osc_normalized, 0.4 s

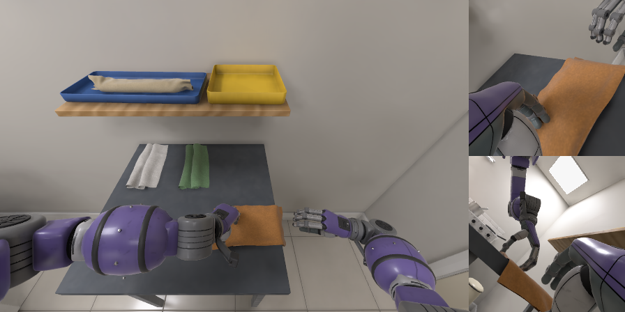R 418 -211 -4, 26 80 -54, 0 56 83, 40, tips 15 20 124, 21 74 125, 4 75 125, -13 75 122. L 393 17 16, 0 0 -100, -91 42 0, 59, tips 15 -10 124, 21 -84 125, 4 -84 125, -12 -84 122. Base. Head 0 45. Camera 167 0 560, 71 0 -70, 0 -100 0

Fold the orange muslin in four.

[0.000, 0.000, 0.000, 0.000, 0.000, 0.000, 0.18, 0.000, 0.000, 0.000, 0.000, 0.000, 0.000, 0.000, 0.000, 0.000, 0.000, 0.000, 0.000, 0.004, 0.025, -0.007, 0.000, 0.000, 0.000, -0.24, 0.000, 0.000, 0.000, 0.000, 0.000, 0.000, 0.000, 0.000, 0.000, 0.000, 0.000, 0.000, 0.000, 0.000, 0.000, 0.000, 0.000]
